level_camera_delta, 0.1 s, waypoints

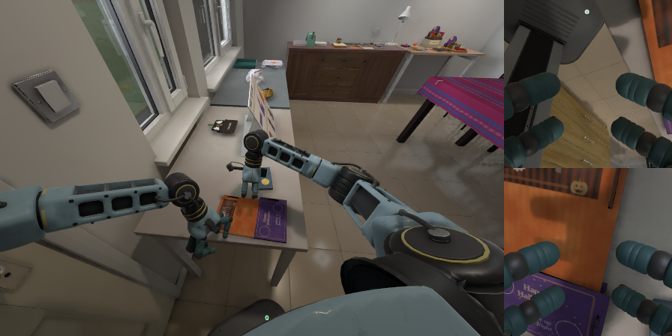R -15 538 373, -14 93 -34, 0 34 94, 34, tips 19 -25 109, 19 25 109, -19 25 110, -19 -25 109. L -105 523 191, 28 94 -22, 57 2 82, 33, tips 19 25 110, 19 -25 109, -19 -25 110, -19 25 110. Base. Head -25 46. Camera 574, 0 72 70, 100 0 0

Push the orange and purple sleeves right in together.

R543494491510491508499t500500500i500500500m500501500r500500500 L500488485466539482499t500500500i500500500m500500500r500500500 B500500500 E505501
